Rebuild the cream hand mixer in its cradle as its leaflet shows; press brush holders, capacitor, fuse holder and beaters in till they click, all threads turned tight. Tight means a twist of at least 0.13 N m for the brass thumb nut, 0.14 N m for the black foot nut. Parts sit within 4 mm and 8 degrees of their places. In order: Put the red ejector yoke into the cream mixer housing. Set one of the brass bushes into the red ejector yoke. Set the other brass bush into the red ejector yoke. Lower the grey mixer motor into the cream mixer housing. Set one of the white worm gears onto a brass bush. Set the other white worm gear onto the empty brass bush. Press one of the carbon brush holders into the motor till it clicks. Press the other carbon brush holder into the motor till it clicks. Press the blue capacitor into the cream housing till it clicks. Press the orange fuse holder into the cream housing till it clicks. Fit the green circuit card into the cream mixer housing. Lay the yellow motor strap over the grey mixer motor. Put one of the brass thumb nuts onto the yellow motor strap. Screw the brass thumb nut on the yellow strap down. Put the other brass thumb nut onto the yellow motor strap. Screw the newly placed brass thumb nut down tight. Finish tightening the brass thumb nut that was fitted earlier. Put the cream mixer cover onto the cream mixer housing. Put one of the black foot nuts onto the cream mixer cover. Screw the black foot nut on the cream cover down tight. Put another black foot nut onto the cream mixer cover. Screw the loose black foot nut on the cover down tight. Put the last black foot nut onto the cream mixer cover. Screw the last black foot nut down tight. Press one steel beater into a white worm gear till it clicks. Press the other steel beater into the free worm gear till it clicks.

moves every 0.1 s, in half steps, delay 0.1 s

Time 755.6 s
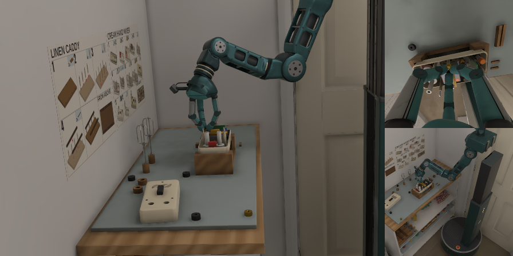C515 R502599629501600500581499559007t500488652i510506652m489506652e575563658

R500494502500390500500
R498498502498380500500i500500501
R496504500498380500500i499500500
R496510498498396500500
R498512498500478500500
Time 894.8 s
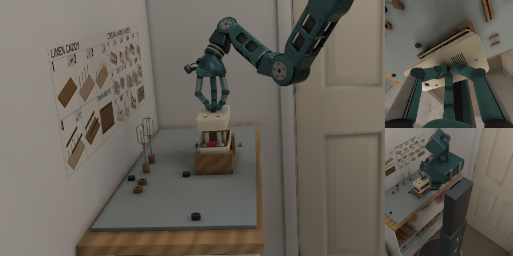C515 R510585634499599487592506538011t500486652i511506650m487508652e565555601

R500550500t499528482m532476471
R500558498t499528482i476487483m532476470
R500534498t499528482i476487483m532476470
R500514500t499528482m532476470
R502510500t499528482i477487484m532476471
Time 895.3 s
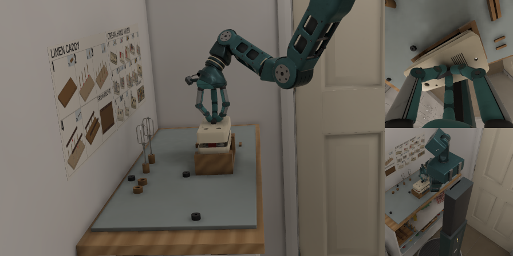C515 R510594633499599487592506538011t500486652i511506650m487508652e567557599

R502512500t498528482i477487484m532476471
R500514500t498528482i477487484m532476471
R500512500t498528482i477487484m532476471
R500506500t498528482m532475471
Rt498528482i477488484m532475471
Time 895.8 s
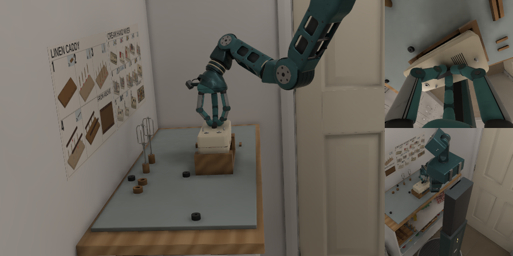C515 R510598634499599487592506538011t500486652i511506650m487508652e567558598

R500500500t498528483i478488485m532475471
Rt498528482i478488485m532475471
Rt499515492i488494493m518486488
R500502500t500500499i499500500m501500500
R500500500t500499500i501500500m499500500
R500498500t500499500i501501500m499501500
R498492500t500499500i502501500m499501500
R500484500t500498500i502501500m499501500
R500472498t500491500i508505501m493504500
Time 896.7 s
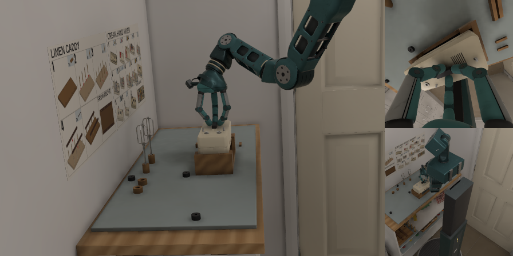C515 R510597634499599487592506538017t500483652i513507651m484509653e567558598

R500462498t500490500i509505501m492504499
R493460489i508505501
R479468474500502498500t500497500i505503501m497502500
R463484454504506498500
R449502436506508499500
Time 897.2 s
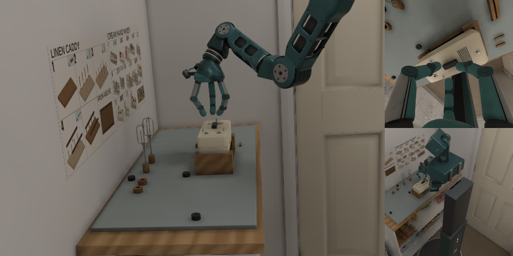C515 R507588630499599487593505537037t500473652i522513652m477514652e565557598

R442514423508512499500
R438518419510514499500
R440526421510514499500
R443534427510512499500
R452552439508510499500
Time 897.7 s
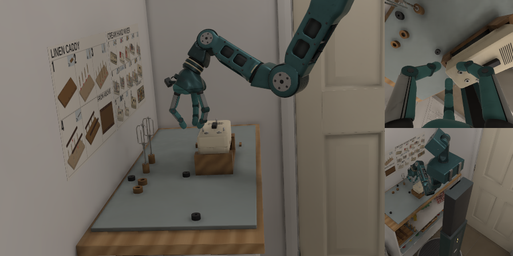C515 R492593610500600496596501527037t500473652i523513652m476514652e561560586

R465574454506508501500
R479590474504506502500
R493596489
R500588498
R502570500
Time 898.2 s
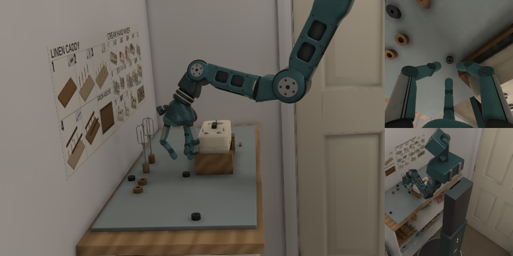C515 R485614601501600500598499521037t500473652i523513652m476514652e562562578

R502544502
R500518502
hold
hold
hold
hold
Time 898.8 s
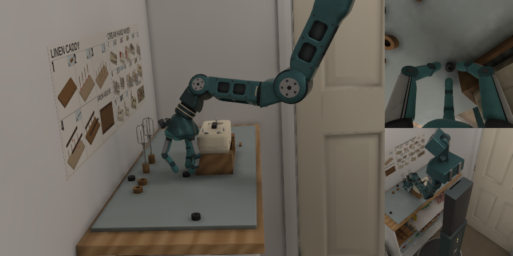C515 R485622601500600500598500521037t500473652i523513652m476514652e563563578

R502514502t500502500i498499500m502499500
R502526502t500505500i496498500m504498500
R502522502
R500510500t500505500i496498500m504498500
R502508500t500505500i496498500m504498500
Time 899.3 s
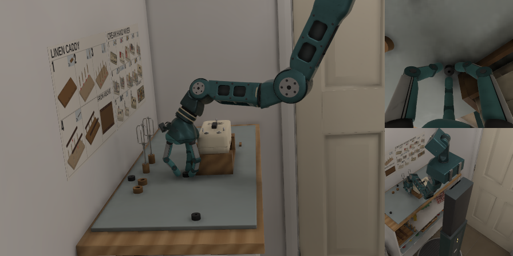C515 R485625602500600500598500521030t500477652i520511652m480512652e562562578

Rt500505500i496498500m504498500
R502508500t500505500i496498500m504497500
Rt500505500i496498500m504497500
Rt500505500i496498500m505497500
Rt500501499i498499499m503498499
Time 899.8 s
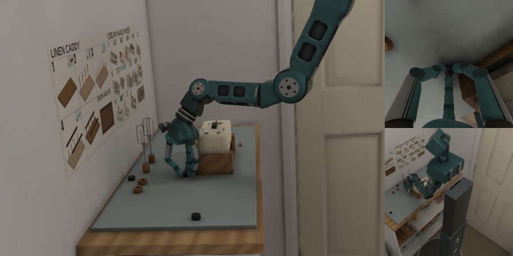C515 R485625602500600500598500521018t500484653i516509653m484509653e562562578

Rt500504497i493496496m507496496
R502506500t500507496i489494494m511494494
R502500500t500508496i489494494m511494494
R502488500
R502466500
R500442500
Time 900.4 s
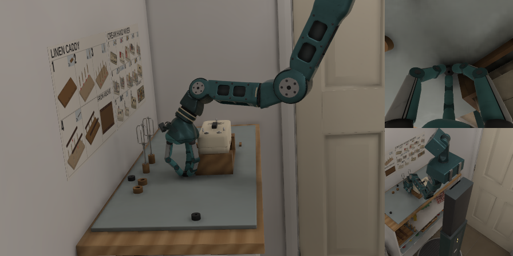C515 R485625602500600500598500521016t500484652i514508652m485509652e562563578

R502418502500498500500
R504402504500494500500
R512396515500486500500
R521400526500476498500
R534412542498468498500
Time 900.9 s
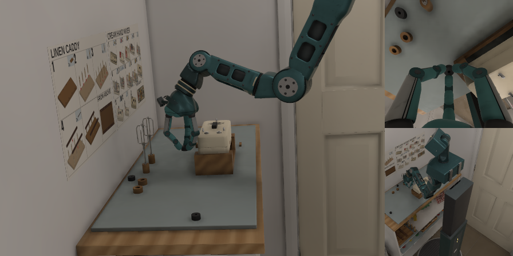C515 R487603603499600500596501527016t500484652i514508652m485508652e562562579

R544424555498466498500
R553452564500470498500
R551482564500474498500
R535504544
R516516518498494498500
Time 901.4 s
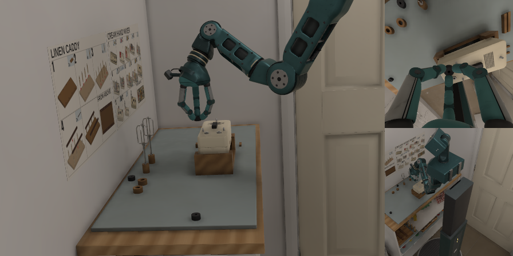C515 R498587617499600501586500552016t500484652i514508652m485508652e561558590

R506514503
R500506500
hold
hold
hold
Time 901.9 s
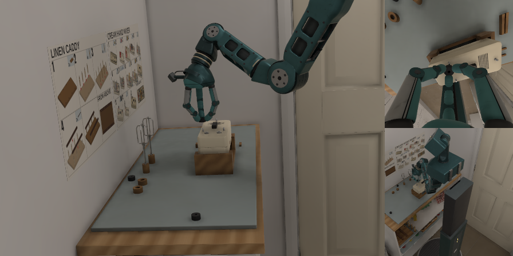C515 R501589620500600500584500554016t500484652i514508652m485508652e562558591

hold
R500516500504500500500
R500532498506500501500
R500528498
R498514500i491493495
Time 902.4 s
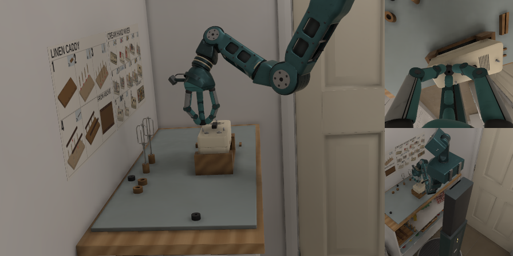C515 R501593620500600502584499554016t500484652i514508652m485508652e563559589

R500510500
R500512500
R500510500i491493495
R500506500i491493495
R500504500i491493495
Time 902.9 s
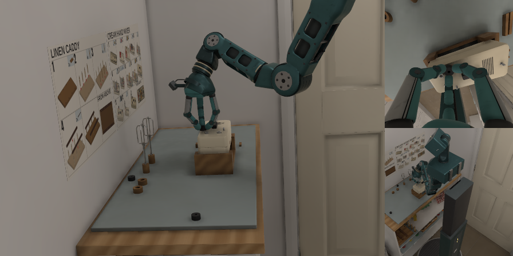C515 R500596620500600502584499554016t500484652i514508652m485508652e563560588

R500504500i491493495m510493494
Ri491493495m510493495
Ri491493495m509494495
Ri491493495m509494495
Ri491493495m509494495
Rt500506497i493495496m507495496
R500502500t500502499i498498499m503498499
R500500500t500499500i501500500m499500500
R500498500t500499500i501501500
R500494500t500498500i501501500m498501500
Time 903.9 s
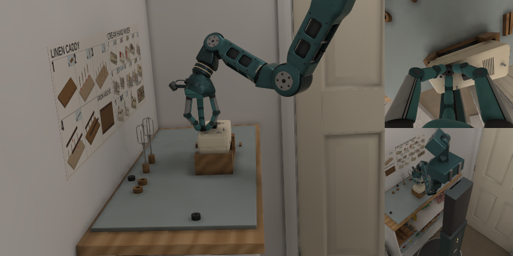C515 R501596620500600502584499554018t500483652i515509652m485509652e564560588

R500486500
R500480500
Rt500499500
R500496500t500499500i501501500
hold
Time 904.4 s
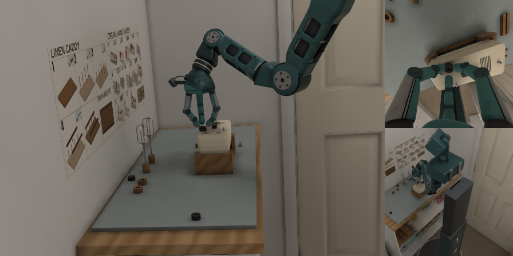C515 R501593620500600502584499554021t500481652i516509652m483510652e563560589

Rt500499500
R500500500500498500500t500502500i498499500m502499500
R500498500498488500500t500504500i496498500m504498500
R500496502496474500500
R500498502496468500500t500504500i496498500m504498500
R500500500498468500500t500504500i496498500m504498500
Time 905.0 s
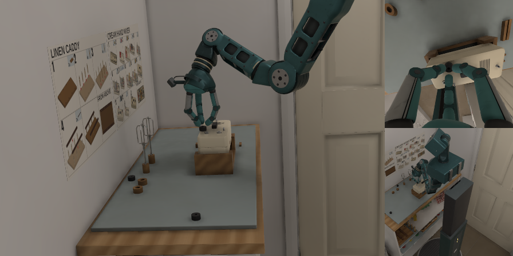C515 R501593620500600501577500564015t500484652i514508652m486508652e562559591

R500502500498468500500i496498500m504498500
R500500500500470500500t500504500i496498500m504498500
R500500500500482500500t500504501i496498500m504497500
Ri496498500m504497500
Rt500504500i496498500m505497500
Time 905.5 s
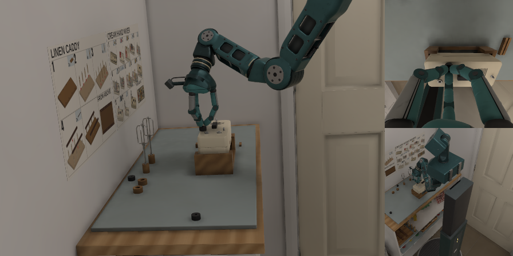C515 R500593620500600500560500580004t500490652i509505652m491505653e559556593

R500500500500500500500t500505500i496497500
Rt500502499i499500499m501499499
R500508500t500500499i501500499m499500499
R502516500500508500500t500497499i503502499m497502499
R502516500500550500500t500495500i504502500m496502500
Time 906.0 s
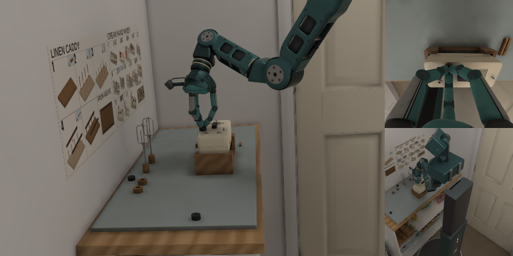C515 R500594620500600500560500580001t500492653i508505652m493504653e559556593

R502518500500594498500t500495500
R502518498500616498500t500494501i504502501m495503501
R502516498500622498500t500494502i505503502m494503502
R500512498498622500500t500494502m493504502
R500506498500606500500t500493503i506503503m493504503
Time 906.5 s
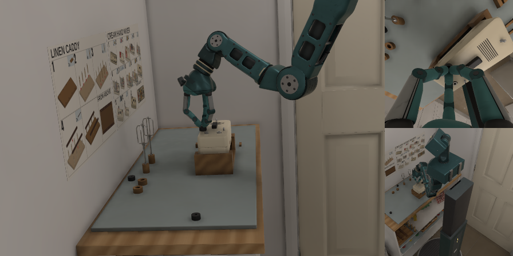C515 R501594620500600500600500502004t500490650i509505651m491505651e566562585

R500500498500524500500t500496502m493504503
R500496498500434500500t500501500i506504503
R500496500500390500500m499501501
R500500502500378500500t500503499i503501501m502499499
R500506502500378500500i498499499m503498499
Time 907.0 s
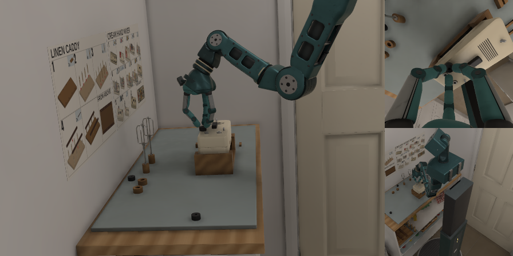C515 R501594620501600500596499527016t500485653i515509654m485509653e566562585

R500510502498394500500t500501500i497498499
R498510500498478500500m502499500
R500512498498570500500
R502512498500612500500
R502510498500622500500m502499500
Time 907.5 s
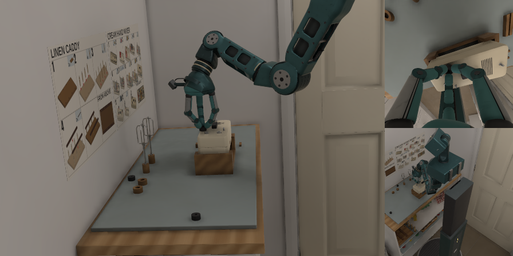C515 R500595620500600500589500546011t500488652i513507653m487507653e563559590

R500508498500624500500t500499501i498499499
R498502498500608500500t500499501m502499499
R498496500500524500500
R500492500502436500500t500499501i498499499
R500494502502390500500
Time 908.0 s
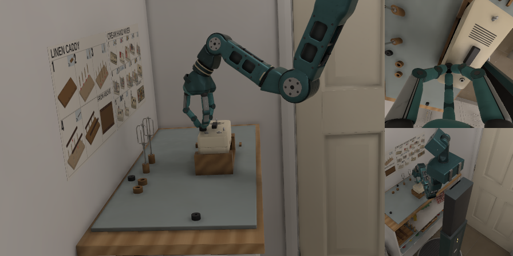C515 R501594620501600499599499485010t500486653i512507652m489506652e567563582

R500500502500380502500m499500500
R500506502498378502500t500501499i500500501
R498510502498396500500
R498512500500480500500i502501501
R500516498500570500500
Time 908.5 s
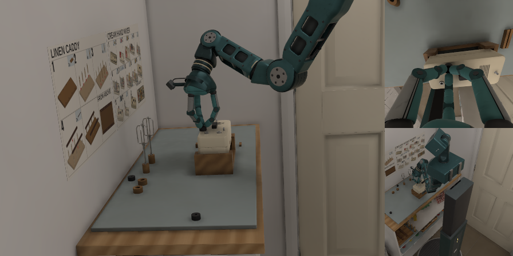C515 R501594620500600500568500573007t500487652i508505651m489507652e561558592

R502514498498614498500i505503503
R500514498498622498500i506503503m500500501
R500510498500624500500t500499500i506504504
R500504498500608500500i507504504
R500498498500524500500t500499501i508504505
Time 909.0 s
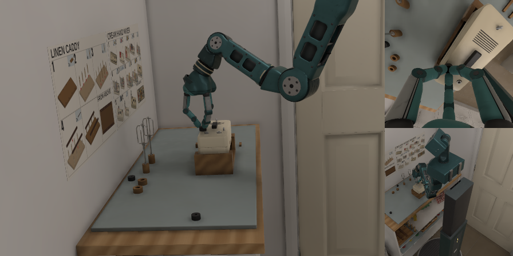C515 R501594620500600500598500482007t500487652i509505650m489506652e567563583

R500494500502434500500
R502496502502390500500i507504504
R500500504500382502500t500501500i504502502
R498506504498380502500i498499499
R498510502498396500500i496498498
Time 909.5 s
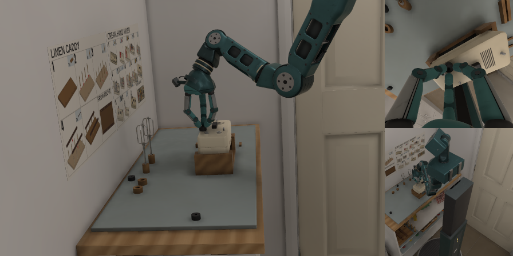C515 R501594620500600500588500548014t500486653i516509655m488507653e564561588

R498512500500480500500
R500514500500570500500t500499500i497498498
R502512498500612500500
R502512498500622500500
R500508500500624500500
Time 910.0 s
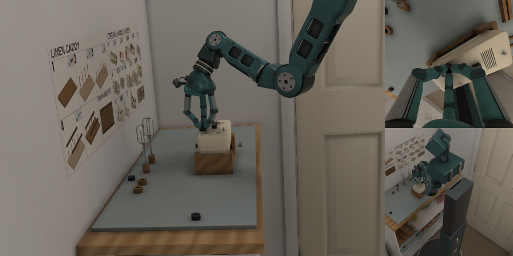C515 R501595620500600500597500526011t500487652i513507653m488507652e564561588

R498504500500608500500i498499499
R498498500502526500500
R500492500502436500500i497498499
R500494502500390500500
R500498504500380502500i499500500
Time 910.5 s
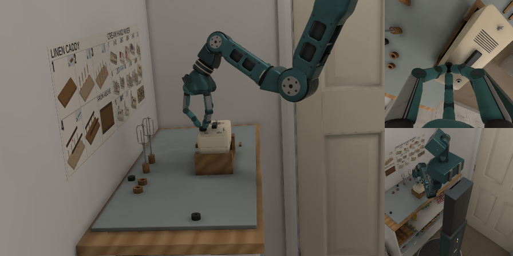C515 R501594619501600500600499505010t500486652i511506652m488507653e567563583

R498506504500380502500
R498510502500396502500i501501501
R498512500500480500500
R500516498498570500500i504502502
R500516498498612498500
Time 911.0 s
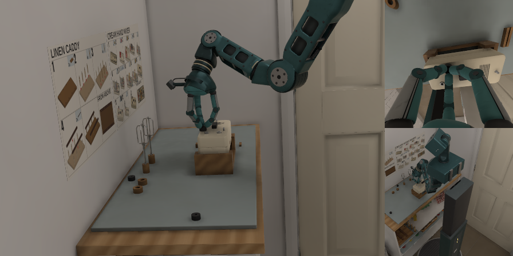C515 R501594620500600501577500563008t500486652i508505651m488507653e561558592

R500514496500622498500i505503503
R500510498500624500500i506503504
R500506498500608502500i506504504
R500500498500524500500i507504504
R500494500500436500500i507504504
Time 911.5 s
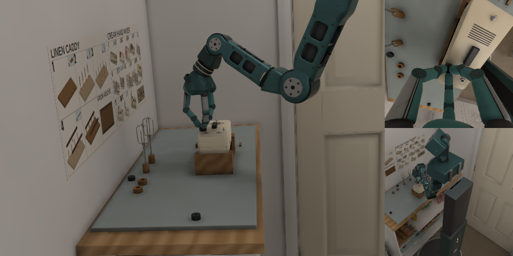C515 R501594620500600500596500472009t500486652i509505651m488507653e567564582

R500496502500392500500i507504504
R500500504500390502500i503502502
R498500504500428502500i498499499
R498498502500474502500i496498498
Ri496498498
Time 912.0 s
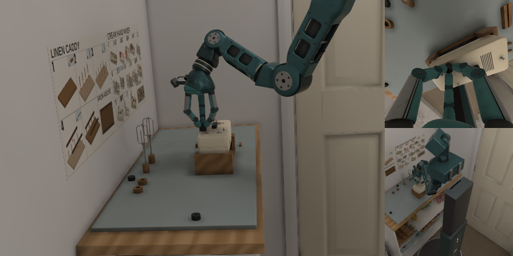C515 R500594620500600500588500547013t500486653i515509654m488507653e564560589

hold
hold
hold
R500502502
R502502502
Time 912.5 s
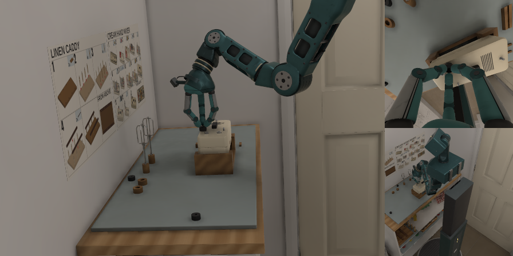C515 R501594620500600500589500546011t500486653i512507653m488507653e564560589

hold
hold
hold
R500506500500450500500
R498510500500416500500
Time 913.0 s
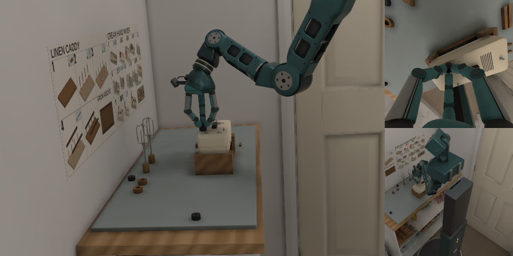C515 R501594620500600500587500550011t500486653i512507653m488507653e564560589

R498512500500480500500
R500514500500570500500
R500512500500612500500i500500499
R500512500500622500500
R500508500500624500500
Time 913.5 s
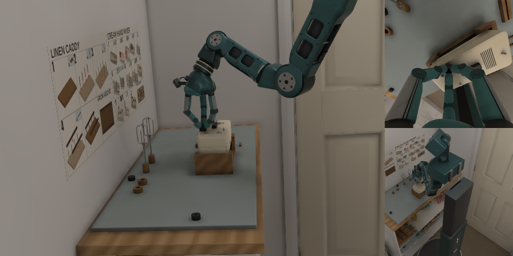C515 R501595620500600500597500525011t500487652i512507653m488507652e565561587

R500504500500606500500
R500498502500524500500
R500492502500436500500i499499500
R500494502500390500500
R500498502500380500500
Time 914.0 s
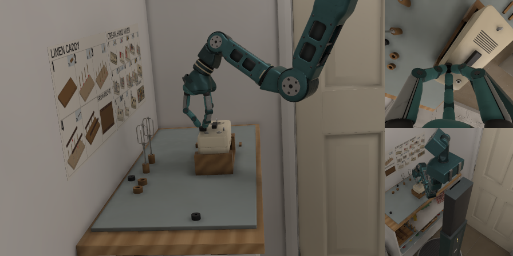C515 R501594620501600500600499505010t500486653i512507652m488507653e567563583

R498506502500380500500
R498510500500396502500
R498512498498478502500
R500514500498568500500
R500514500500614498500i501500501
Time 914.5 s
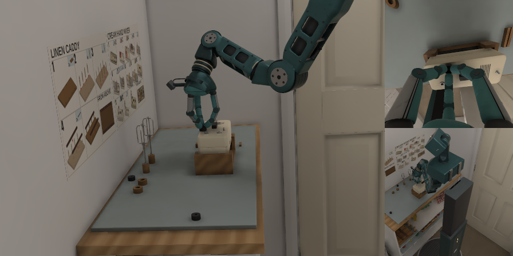C515 R501595620500600500577500564010t500487652i511506652m488507652e561558591

R500512500500624500500
R498508500500624500500
R498504500500606500500
R498498500502524500500
R500494500502436500500
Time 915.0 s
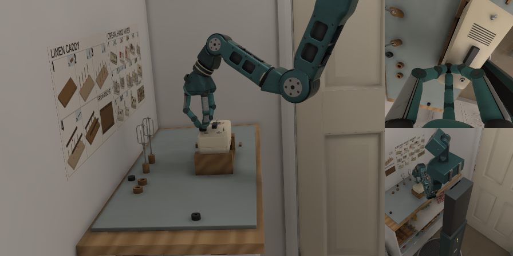C515 R501595620501600499596499472010t500486652i511507653m488507652e567564582

R500494502500390500500i501500500
R500498504500380502500
R500504504500380502500
R498510502500396502500i499500500
R498512500498478500500
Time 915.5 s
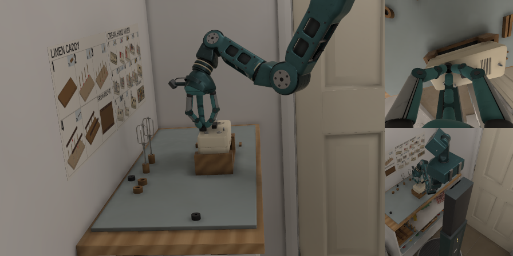C515 R501594620500600501576499565011t500486652i512507653m488507653e563559590

R500512500498568500500
R500512498500614500500
R500512498500624500500
R500508500500624500500
R498502500500608500500
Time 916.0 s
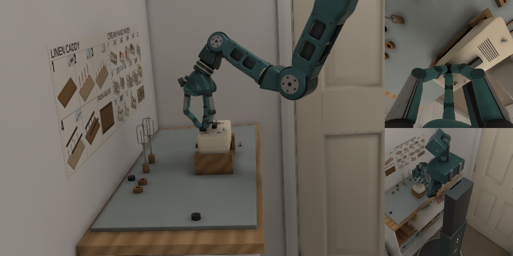C515 R501595620500600499600500503010t500487652i512507653m488507652e566562585

R498498500502524500500
R500492500502434500500i499499499
R500494502500390500500
R500498504500382500500
R498504504500380502500
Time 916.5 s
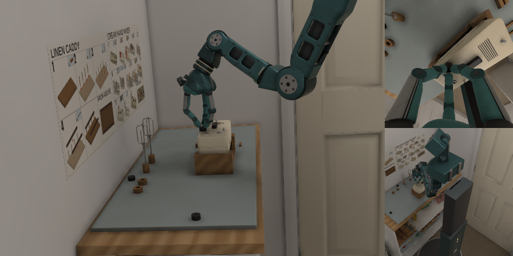C515 R501594620501600500596499528010t500486653i511506652m488507653e566562585

R498510502500396502500i501500500
R498512500500478502500
R500514500498570500500
R502512498500614498500i501501501
R500512498500622498500i502501502
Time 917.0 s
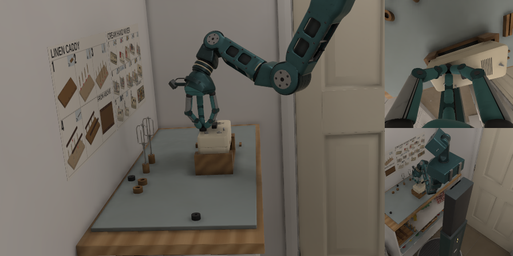C515 R501595620500600500589500546010t500487652i511506651m488507653e563559590

R498508500500624500500
R498504500500608502500
R498498500502524502500
R500492500502436500500
R500494502500392500500
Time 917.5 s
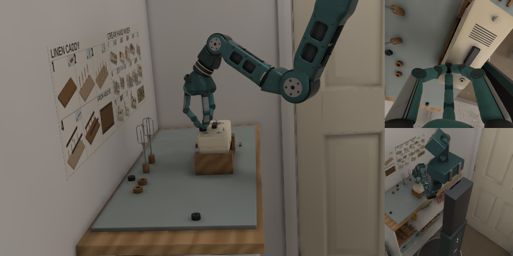C515 R501594619501600500599499485011t500486652i512507653m488507653e567564582

R500498504500380500500
R500506504500378502500i499500500
R498510502500396502500
R498512500500480502500
R500514500498570500500i499500499
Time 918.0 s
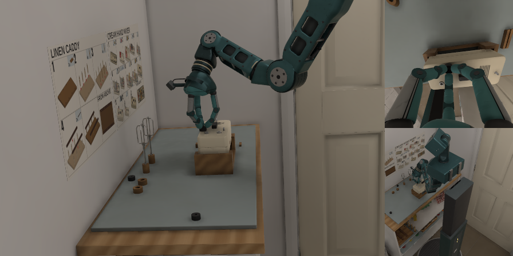C515 R501595620500600501568500573011t500487652i512507653m488507653e561558592

R500512498498614498500
R500512498500622498500
R500508500502624500500
R500502500502608500500
R500496500502526500500
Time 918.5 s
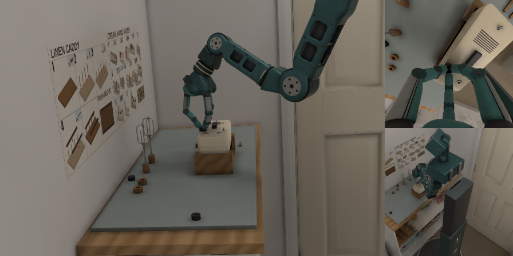C515 R501595620500600499598499482011t500487652i512507652m488507653e567563583

R500492502502436500500i498499500
R500494504500390502500i499499500
R500498504500388502500
R498498502500430502500
R496498500500474502500i501500500
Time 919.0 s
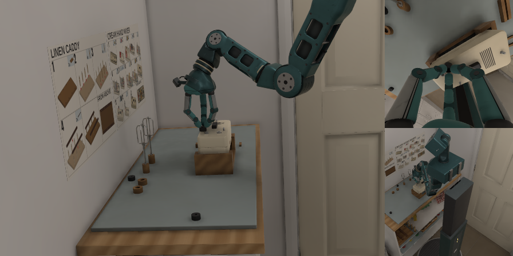C515 R501594620500600500591500542010t500486653i511506652m488507653e565561587

hold
R500500500
R502500502500494500500
R502506502500452498500
R500512500500422498500
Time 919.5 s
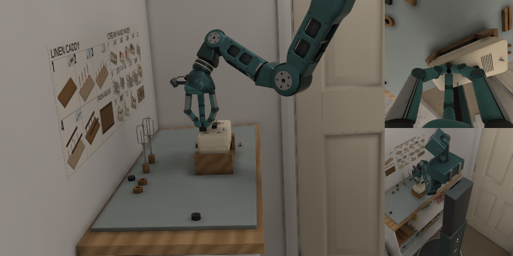C515 R501594620500600500585500552010t500486653i512507652m488507653e564560589

R498512500500482500500
R500514500498570500500
R502512498500614500500
R502510498500622500500
R500508498500624500500
